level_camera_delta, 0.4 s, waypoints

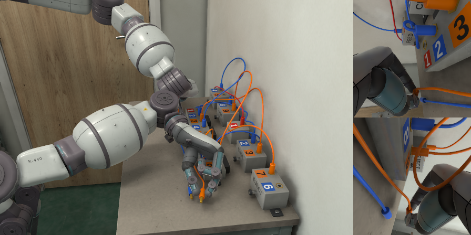R 53 485 538, -9 46 -88, 99 -8 -15, 0, tips 21 43 152, 24 72 154, 9 55 81. L -16 480 1046, -46 60 66, -78 8 -62, 0, tips 21 -45 152, 24 -74 155, 9 -55 81. Camera 1372, -1 47 88, 100 2 0

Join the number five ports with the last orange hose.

R500500500t501503499i500497499m500500500 L467502490502532500500t500497499i501504499m500500500
